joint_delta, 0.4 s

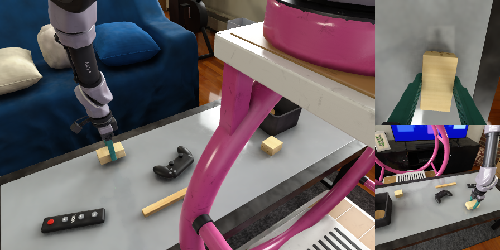R joints 61 104 -18 56 35 29 -104, 409 -657 34, 0 0 -100, -1 -100 0, 46. Camera 495 37 662, -39 -68 -62, -86 51 -1

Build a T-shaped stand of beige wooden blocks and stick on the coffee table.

R505526497462491509502490
